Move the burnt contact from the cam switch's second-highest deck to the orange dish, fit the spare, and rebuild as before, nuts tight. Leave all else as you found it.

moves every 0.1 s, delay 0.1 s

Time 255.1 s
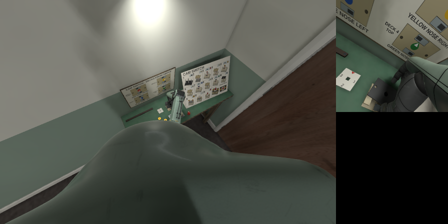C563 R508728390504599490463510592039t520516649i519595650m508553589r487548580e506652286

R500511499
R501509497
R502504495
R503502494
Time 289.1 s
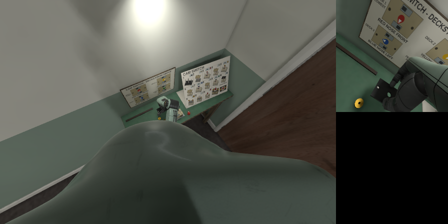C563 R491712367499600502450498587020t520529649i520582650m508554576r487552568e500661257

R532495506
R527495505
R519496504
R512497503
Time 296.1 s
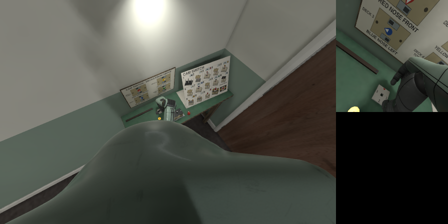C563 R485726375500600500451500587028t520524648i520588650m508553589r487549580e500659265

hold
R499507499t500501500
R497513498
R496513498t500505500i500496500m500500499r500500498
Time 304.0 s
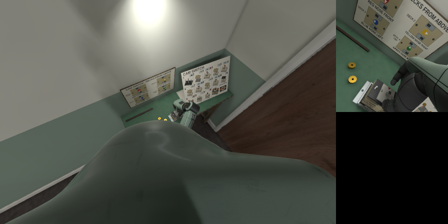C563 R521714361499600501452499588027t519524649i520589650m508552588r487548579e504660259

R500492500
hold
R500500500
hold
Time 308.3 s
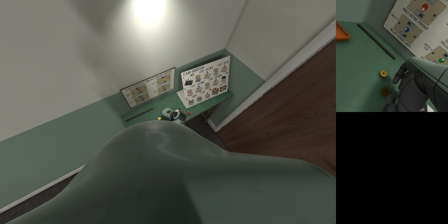C563 R498733351499600502436498577018t522530628i523582630m508553590r487549580e499661248

R498515499
R499509499
hold
hold
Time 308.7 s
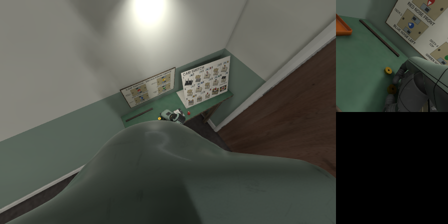C563 R497739350498600502436497577018t522530628i523582630m508553590r487549580e499661248

R500500500
hold
Rt500503500i500497500
Rt500505500i500495500
hold
Ri500495500
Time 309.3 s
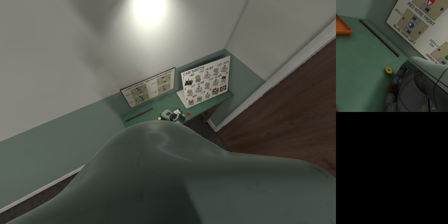C563 R497739350499600502436497577013t522534629i523579630m508553590r487549580e499661248

Ri500495500
Rt500501500
Rt500499500i500499500
Rt500501499i500499499m500500499r500500499
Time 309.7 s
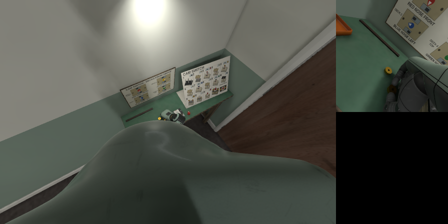C563 R497739350499600502436497577010t522535629i524575631m508553590r487549580e499661248

Rt501503498i501496498m500499496r500500496
Rt501505498i501494498
Ri501495498m500500496r500500496
R500497500500499500500t500506498i501494498m500500496r500500497
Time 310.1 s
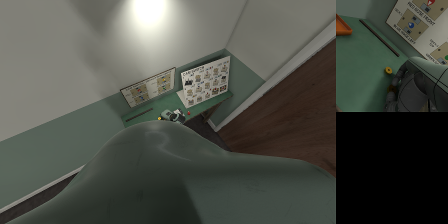C563 R497739350499600502436497577008t523536628i524574630m508552586r487549577e499661248

R500491500500498500500i501494498m500500496r500500497
R501485501500495500500m500500496r500500497
R502480501500488500500i501493497m500500496r500501497
R505476503500482500500
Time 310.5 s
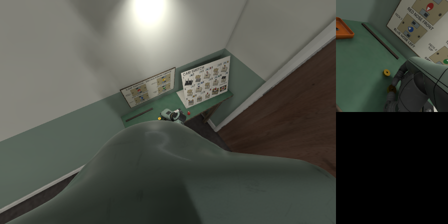C563 R497734350499600502431497573007t522537628i524574631m508552581r487549573e499661249

R510472506499477500500m500500496r500501497
R515471509499473500500
R520473512499472501500t501506498m500501498r500501497
R523476513499473501500
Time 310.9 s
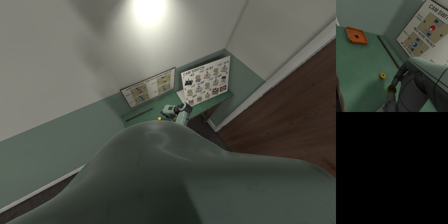C563 R502722353498600502410497543007t522536628i524574630m508552577r487550569e503660260

R524481513499475500500
R521486512499479500500
R516491509499485500500
R509495505499492499500
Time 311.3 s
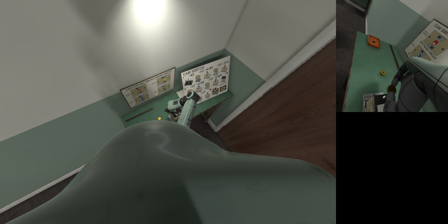C563 R511715358497600501401497510008t522536629i524573630m508553576r487551568e511655278

R504498502499497499500
hold
hold
hold
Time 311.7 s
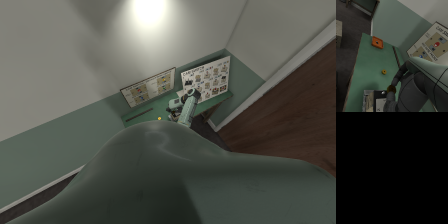C563 R513714359498600500400498505008t522536629i524573630m508553576r487551568e514653283

R499507498
R499514496
R499514496
R499510498
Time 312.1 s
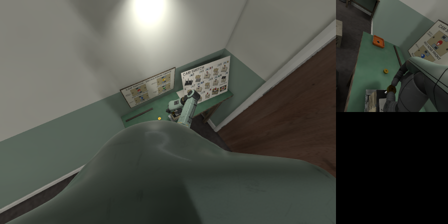C563 R513718358497600500400497505008t522536629i524573630m508553576r487551568e513653282

R500507499
R500505499
R500502500
R500501500
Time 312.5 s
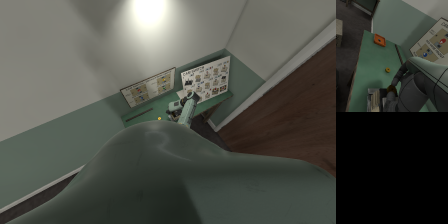C563 R513721357498600500400498505008t522536629i524573630m508553576r487551568e513653282

hold
R500500500
R500500500500501500500
R500500500500506500500
R501500500500513500500
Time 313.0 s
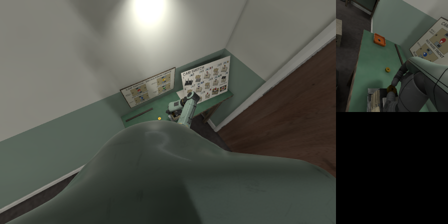C563 R513721357498600500400498507008t522536628i524573630m508553576r487551568e513653282

R501500499500523500500
R501500499501532500500
R502501499501536500500
R502500499501537500500
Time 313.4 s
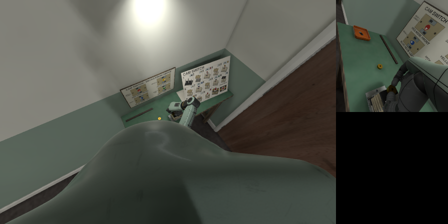C563 R513721357498600501411498545008t522536628i524573630m508553576r487551568e510657272

R501500498501538500500
R501501498500537500500
R501500498500534500500
R500500498501532500500
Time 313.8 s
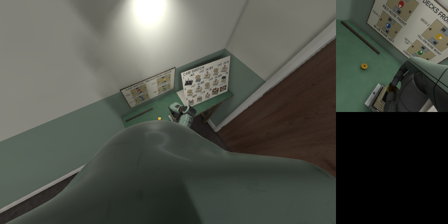C563 R514721357499600501449498586008t522537628i524574631m508553576r487551568e503661255

R500500499501530500500
R500500499501527500500
R500500499501524499500
R500500499500521499500
